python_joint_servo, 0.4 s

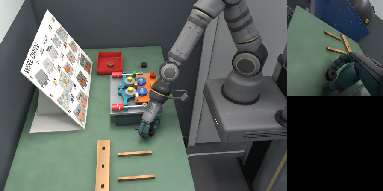R joints 35 22 52 128 22 7 -56, 429 163 836, 0 0 -100, 70 71 0, 39, tips 12 14 104, 20 65 105, 6 65 105. Torso joints 484. Base. Camera 507 832 1583, -6 -75 -66, -100 8 0
arm.servo_j([0.606, 0.393, 0.916, 2.238, 0.382, 0.114, -0.974])
arm.gripper.move(0.039)
arm.move_thumb(0.012, 0.014, 0.104)
arm.move_index(0.020, 0.065, 0.105)
arm.move_middle(0.006, 0.065, 0.105)
torso.move(0.484)
base.move(0.000, 0.000, 0.000)

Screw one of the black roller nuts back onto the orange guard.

arm.servo_j([0.606, 0.393, 0.917, 2.238, 0.383, 0.114, -0.974])
arm.gripper.move(0.028)
arm.move_thumb(0.012, 0.020, 0.104)
arm.move_index(0.020, 0.058, 0.105)
arm.move_middle(0.006, 0.060, 0.105)
